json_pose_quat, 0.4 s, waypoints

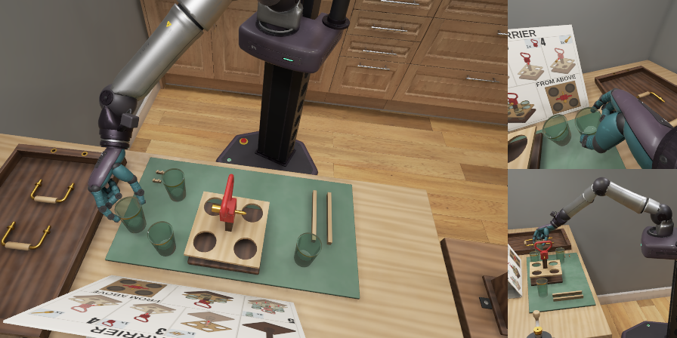R 767 -16 120, 17 59 -79, 97 -26 1, 31, tips 15 14 124, 15 77 125, 6 44 68, -10 40 61, -21 39 55. Camera 955 375 734, -55 -26 -79, -48 88 5
{"arm": {"position": [0.767, -0.016, 0.120], "rotation": [0.194, -0.751, -0.576, -0.260], "gripper": 0.031, "thumb": [0.015, 0.014, 0.124], "index": [0.015, 0.077, 0.125], "middle": [0.006, 0.044, 0.068], "ring": [-0.010, 0.040, 0.061], "little": [-0.021, 0.039, 0.055]}}

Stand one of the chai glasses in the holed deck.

{"arm": {"position": [0.684, 0.042, 0.162], "rotation": [0.194, -0.750, -0.577, -0.260], "gripper": 0.016, "thumb": [0.016, 0.029, 0.122], "index": [0.017, 0.062, 0.123], "middle": [0.006, 0.044, 0.064], "ring": [-0.010, 0.041, 0.057], "little": [-0.021, 0.040, 0.052]}}
